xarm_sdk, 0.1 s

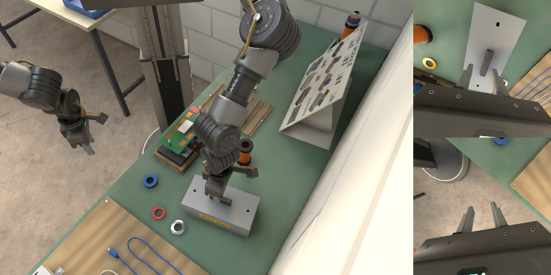R 409 -222 959, 0 0 -100, 98 17 0, 37. L 585 173 921, -1 0 -100, 91 -42 -1, 40. Base. Camera 943 138 1708, -58 1 -82, 8 100 -4
right.set_servo_cartesian([408.6, -221.8, 959.5, 180.0, -0.1, 100.0])
right.set_gripper_position(286)
left.set_servo_cartesian([584.8, 173.0, 920.9, -179.4, 0.6, 65.1])
left.set_gripper_position(312)
base.move(0.0, 0.0, 0.0)

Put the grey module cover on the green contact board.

right.set_servo_cartesian([408.3, -221.8, 959.6, 179.9, -0.1, 100.1])
left.set_servo_cartesian([593.0, 175.1, 917.2, -179.9, 0.2, 63.7])
base.move(0.1, 0.0, 0.0)
